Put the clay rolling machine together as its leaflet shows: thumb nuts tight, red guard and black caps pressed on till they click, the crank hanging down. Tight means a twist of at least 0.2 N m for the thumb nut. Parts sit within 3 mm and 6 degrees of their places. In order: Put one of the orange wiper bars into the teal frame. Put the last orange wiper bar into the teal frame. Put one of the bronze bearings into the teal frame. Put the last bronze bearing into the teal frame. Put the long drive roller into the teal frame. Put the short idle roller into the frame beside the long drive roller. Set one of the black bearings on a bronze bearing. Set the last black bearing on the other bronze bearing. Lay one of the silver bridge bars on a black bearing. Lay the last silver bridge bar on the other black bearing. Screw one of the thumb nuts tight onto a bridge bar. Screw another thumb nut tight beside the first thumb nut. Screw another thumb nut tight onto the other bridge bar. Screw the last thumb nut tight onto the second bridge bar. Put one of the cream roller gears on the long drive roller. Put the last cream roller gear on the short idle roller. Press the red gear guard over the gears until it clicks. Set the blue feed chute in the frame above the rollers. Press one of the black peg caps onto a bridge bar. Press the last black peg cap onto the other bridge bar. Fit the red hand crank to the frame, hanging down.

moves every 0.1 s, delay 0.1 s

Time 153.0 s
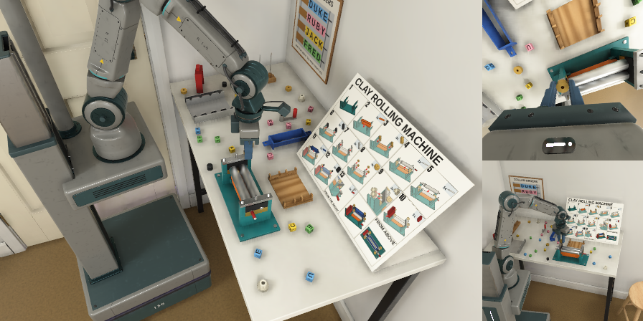C546 R501675424499600500498500400024e435573460

R500500500500541500500e505502509
R500500500500541500500
R500500500500541500500
R500500500500541500500
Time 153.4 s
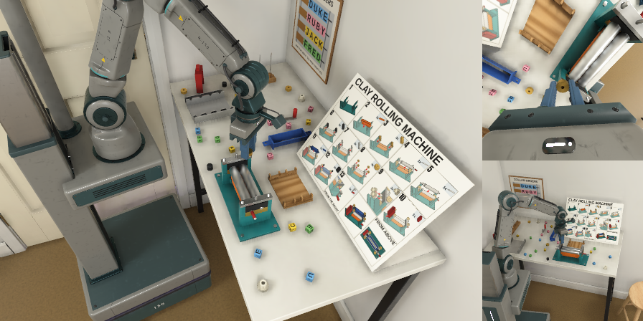C546 R501675424499600500442499418024e436573463

R500500500500541500500
R500500500500541500500
R500500500500542500500
R500500500500542500500
